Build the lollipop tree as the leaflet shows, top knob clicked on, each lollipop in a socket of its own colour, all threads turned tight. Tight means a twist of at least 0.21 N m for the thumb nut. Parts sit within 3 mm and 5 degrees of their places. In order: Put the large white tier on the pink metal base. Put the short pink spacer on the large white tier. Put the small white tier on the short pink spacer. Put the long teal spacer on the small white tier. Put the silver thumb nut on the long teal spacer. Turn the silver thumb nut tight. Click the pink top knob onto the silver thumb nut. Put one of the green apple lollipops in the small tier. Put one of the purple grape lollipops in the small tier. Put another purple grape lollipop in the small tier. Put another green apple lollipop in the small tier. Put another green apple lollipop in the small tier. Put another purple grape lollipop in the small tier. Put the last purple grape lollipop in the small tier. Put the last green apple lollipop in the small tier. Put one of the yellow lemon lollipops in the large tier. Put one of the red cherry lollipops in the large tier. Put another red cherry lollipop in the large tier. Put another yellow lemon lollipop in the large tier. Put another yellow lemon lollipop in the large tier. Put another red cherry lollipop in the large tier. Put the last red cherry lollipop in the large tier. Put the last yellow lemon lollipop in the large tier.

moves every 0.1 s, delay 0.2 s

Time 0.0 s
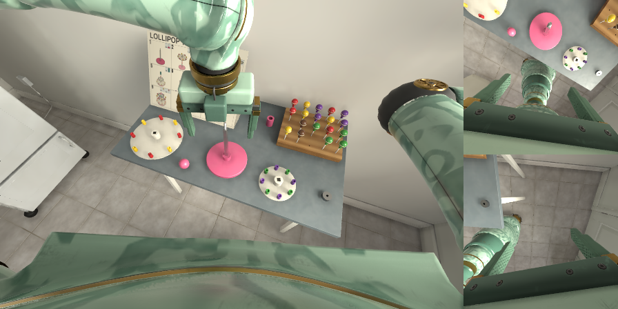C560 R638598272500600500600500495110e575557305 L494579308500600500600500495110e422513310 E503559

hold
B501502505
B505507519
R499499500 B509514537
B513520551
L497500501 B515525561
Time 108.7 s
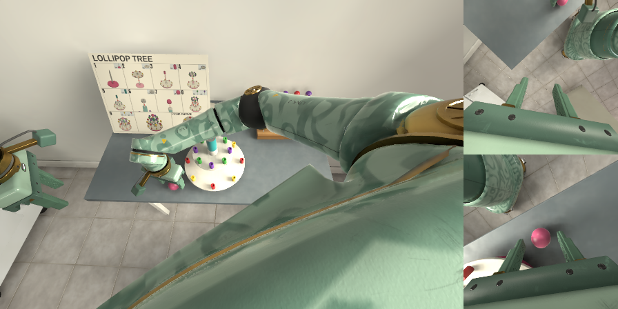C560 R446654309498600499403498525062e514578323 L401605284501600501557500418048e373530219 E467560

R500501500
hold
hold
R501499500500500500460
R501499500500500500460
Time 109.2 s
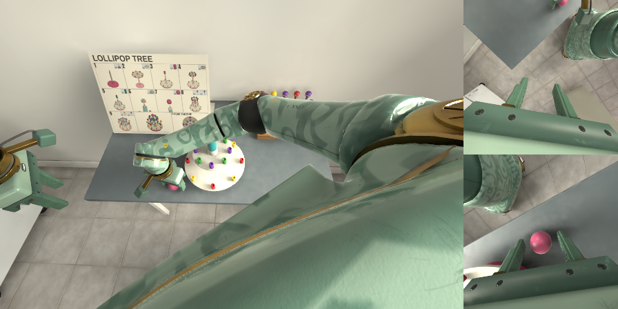C560 R446657309497600500403498525062e515579323 L401605284501600501557500418048e373530219 E467560

R500500500500500500460
R500500499500500500490
R500500499500500500490
R500500500500500500490
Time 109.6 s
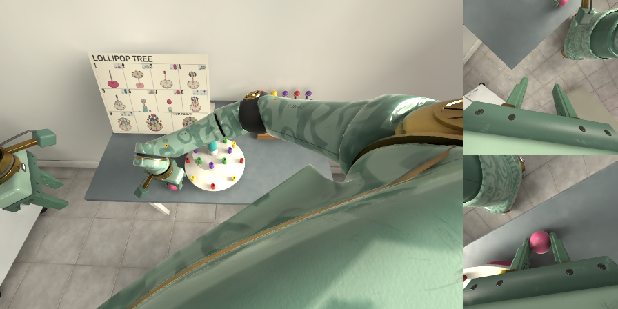C560 R446657309497600500403498525035e515579323 L401605284501600501557500418048e373530219 E467560

R500496500
R500489500
R502475500
R505459501
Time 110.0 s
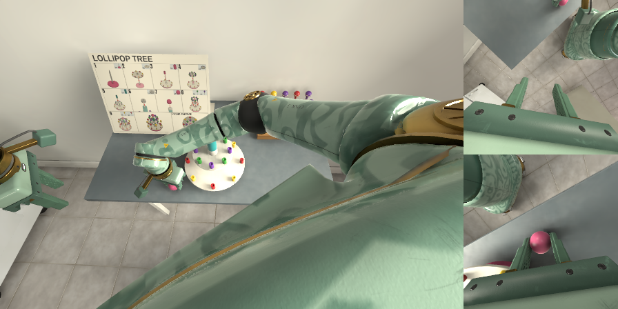C560 R446656309497600500403498525035e515578323 L401605284501600501557500418048e373530219 E467560

R508449503
R511443506
R512441506
R513440506
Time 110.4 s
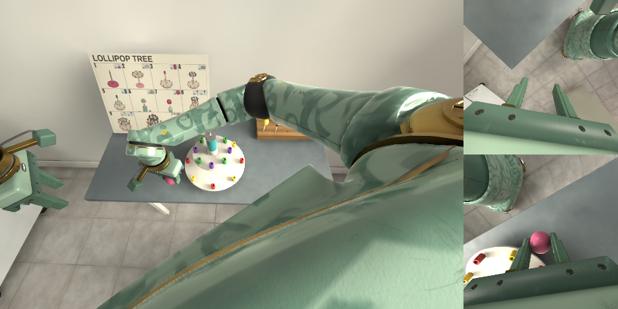C560 R448638310497600500403497525035e519567332 L401605284501600501557500418048e373530219 E467560

R515442507
R518441509
R525449513
R536459519
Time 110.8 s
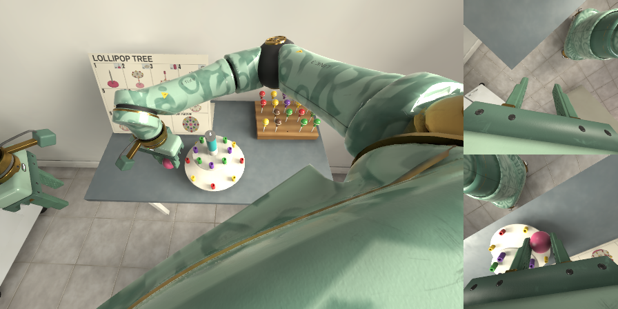C560 R455614313497600500403497525035e525553339 L401605284501600501557500418048e373530219 E467560

R545473523
R550485526
R546493523
R534497517
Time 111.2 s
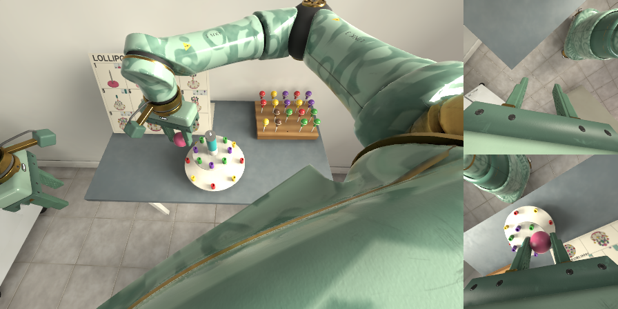C560 R470599321497600501403497525035e543544345 L401605284501600501557500418048e373530219 E467560

R520498510
R509499504
hold
hold
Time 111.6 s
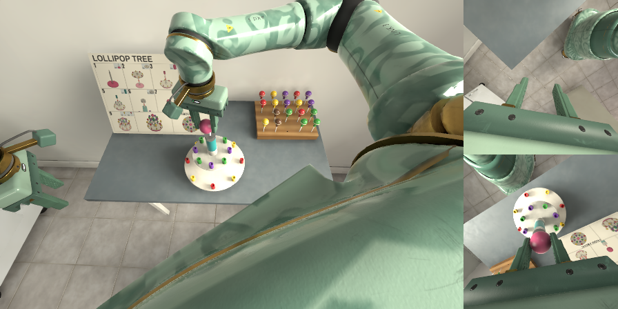C560 R482598328497600501403497525035e554543345 L401605284501600501557500418048e373530219 E467560

hold
R500501500
R500502500
R500505500
R500507500
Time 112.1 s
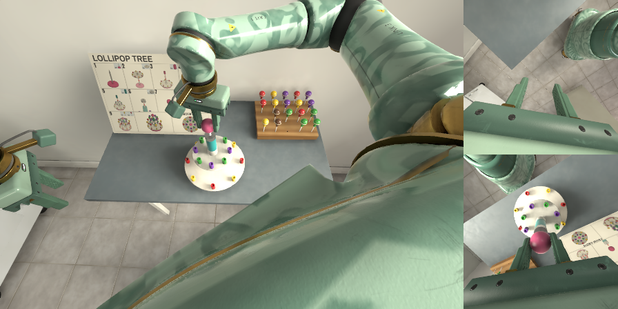C560 R483598328498600501403498525035e554543345 L401605284501600501557500418048e373530219 E467560

R500507500
R500506500
R501505499
R500504499
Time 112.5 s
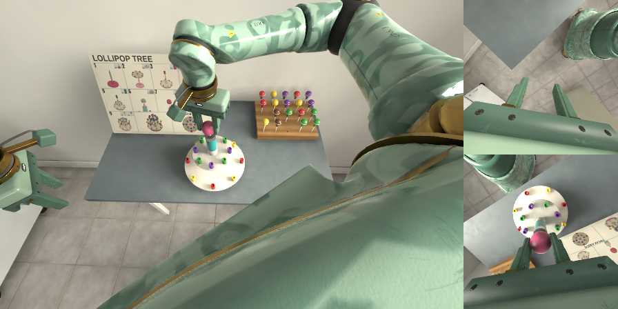C560 R482601328498600501403498525035e554545345 L401605284501600501557500418048e373530219 E467560

R500502499
hold
hold
R500500499
R500502499
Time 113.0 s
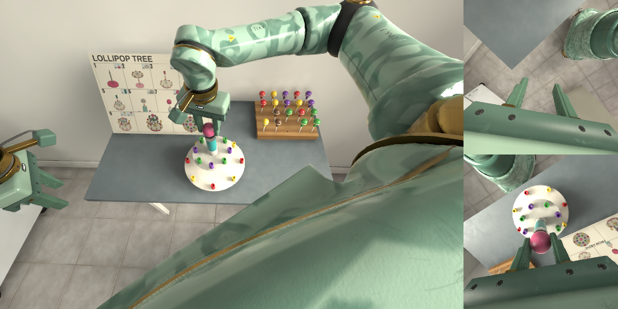C560 R483602328498600501403498525035e554545345 L401605284501600501557500418048e373530219 E467560

R500504499
R500505499
R500508499
R500510499
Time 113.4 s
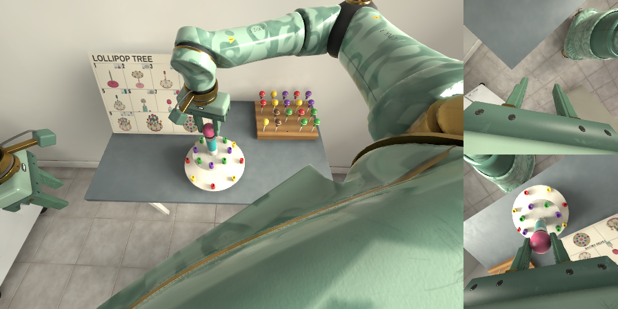C560 R482603328498600501403497525035e554546345 L401605284501600501557500418048e373530219 E467560

R500511499
R500511499
R500512499
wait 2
R500510499
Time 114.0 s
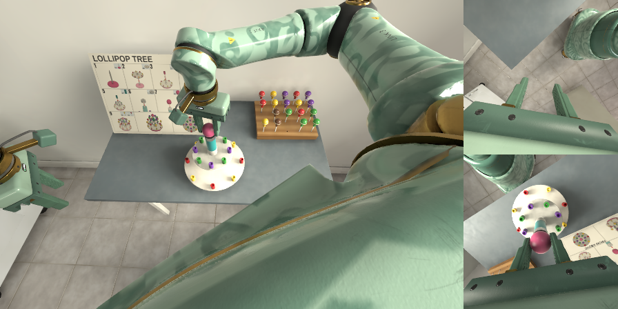C560 R482603329497600501403497525035e554546345 L401605284501600501557500418048e373530220 E467560

R500508499
R500504499
R500500499
R500498499
R499497499
R499496499
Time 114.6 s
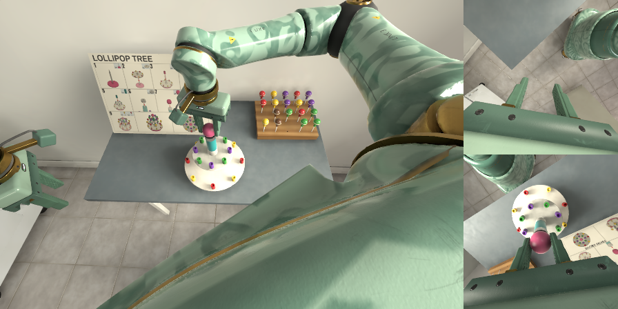C560 R483603328498600501403497525035e554546345 L401605284501600501557500418048e373530219 E467560

hold
hold
R500499499500500500500
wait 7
R500500499500500500518
hold
hold
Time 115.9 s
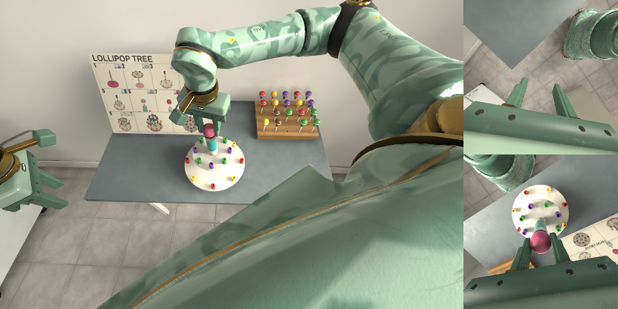C560 R483603328498600501403497525035e554546345 L401605284501600501557500418048e373530219 E467560

hold
R501498500
R500494500
R500486500499499500500
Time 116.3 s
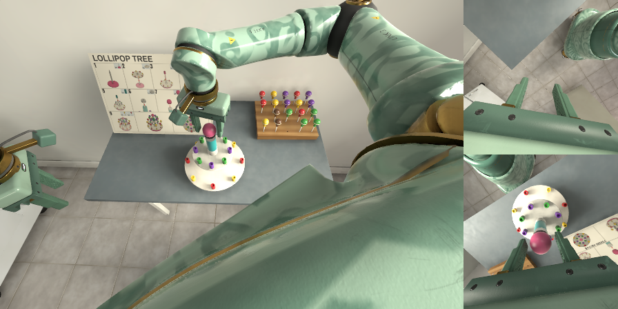C560 R483603328498600501403497525053e554546345 L401605284501600501557500418048e373530219 E467560

R502474501499497500500
R508468504500493500500
R519480512500482500500
R528494519499472499500
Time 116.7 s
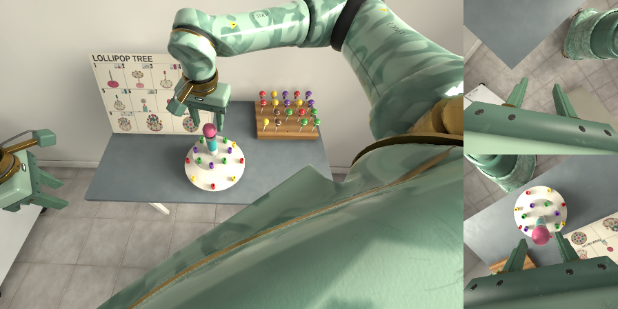C560 R484594329498600501402497520053e556540345 L401605284501600501557500418048e373530219 E467560

R533503522499467499500
R534505523499466499500
R534505523500466499500
R533504522500467500500
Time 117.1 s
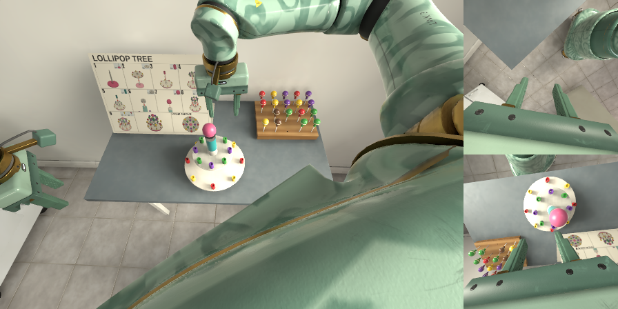C560 R497593338499600500403499475053e570536343 L401605284501600501557500418048e373530219 E467560

R533504522500467500500
R533505523500466500500
R533505523500466500500
R533505522500466500500
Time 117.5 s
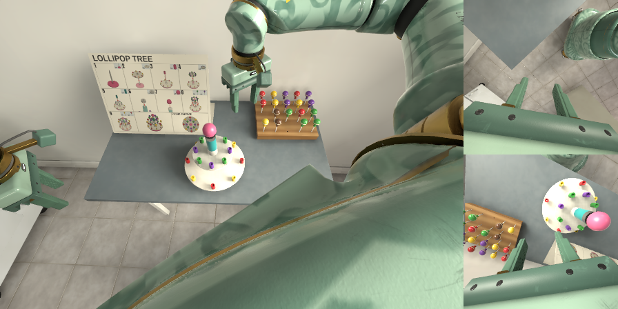C560 R510595348499600500426499432053e582535338 L401605284501600501557500418048e373530219 E467560

R533505522500467500500
R533506522501467500500
R533510522501466500500
R533514522500466500500
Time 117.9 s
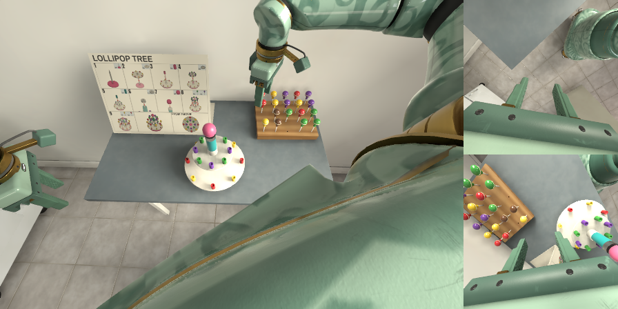C560 R524598358499600501467500406053e592535333 L401605284501600501557500418048e373530219 E467560

R533520522500467500500
R533525523500467500500
R533533522500466500500
R532539522501466500500
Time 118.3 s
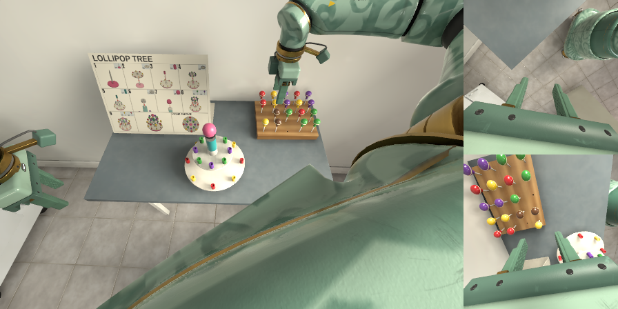C560 R538606368498600501516501401053e598537329 L401605284501600501557500418048e373530219 E467560

R533543522501466500500
R531541521501468500500
R523531516501476500500
R514520510501484500500
